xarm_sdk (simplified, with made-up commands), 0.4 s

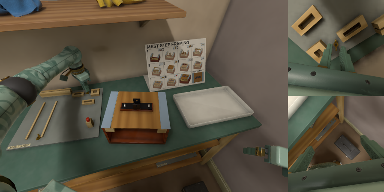R 442 -311 103, 42 1 -91, 0 -100 -1, 110. L 561 532 49, 0 1 -100, 36 93 0, 19. Base. Head 20 46. Camera 165 27 549, 65 24 -72, 34 -94 0
right.set_servo_cartesian([441.8, -310.7, 102.8, -179.6, -25.0, -0.1])
right.set_gripper_position(850)
left.set_servo_cartesian([560.6, 531.9, 48.9, 179.7, -0.3, 159.2])
left.set_gripper_position(147)
base.move(0.0, 0.0, 0.0)
head.move(19.9, 46.0)

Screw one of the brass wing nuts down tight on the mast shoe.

right.set_servo_cartesian([441.7, -310.7, 102.9, -179.6, -25.0, -0.1])
left.set_servo_cartesian([560.4, 532.1, 25.7, 179.5, 0.0, 159.1])
